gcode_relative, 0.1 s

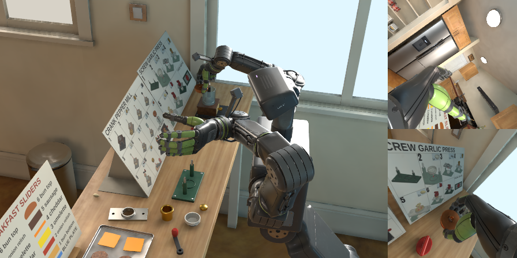R 342 -576 186, 22 9 -97, 35 -94 -1, 51, tips 15 14 124, 24 80 125, 7 81 125, -10 43 56, -22 41 51. L 319 251 537, 98 12 17, 13 -99 -9, 96, tips 15 12 123, 21 -106 124, 4 -106 125, -13 -107 122, -28 -104 102. Base. Camera 79 1352 1291, 13 -82 -56, -99 -15 1

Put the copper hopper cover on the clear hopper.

T1 G91 G1 X-5.4 Y-21.0 Z-0.2 A0.3 B-0.2 C-2.2 S36.3
